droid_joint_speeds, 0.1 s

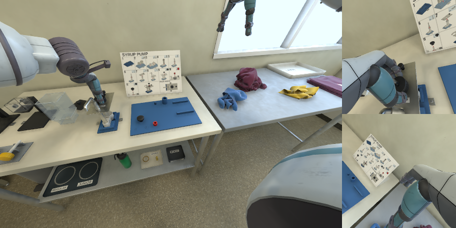R joints 40 99 20 97 97 -82 10, 601 -620 411, 0 0 -100, 100 0 0, 119, tips 21 -14 152, 30 130 154, 6 130 155. L joints 145 25 -117 99 71 -62 83, 820 1 146, 0 0 -100, -100 -4 0, 44, tips 22 -25 153, 34 -90 154, 9 -91 154. Torso joints 392. Base. Camera 220 -45 479, 62 -40 -68, -54 -84 0

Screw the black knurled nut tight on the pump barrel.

[-0.01, 0.01, 0.00, 0.00, 0.00, 0.01, 0.00, 0.00, 0.000, 0.000, 0.000, 0.000, 0.000, 0.000, 0.000, 0.000, 0.000, 0.00, -0.07, 0.00, -0.03, 0.00, -0.20, 0.31, 0.62, 0.000, 0.000, 0.000, 0.000, 0.000, 0.000, 0.000, 0.000, 0.000, 0.000, 0.000, 0.000, 0.00]
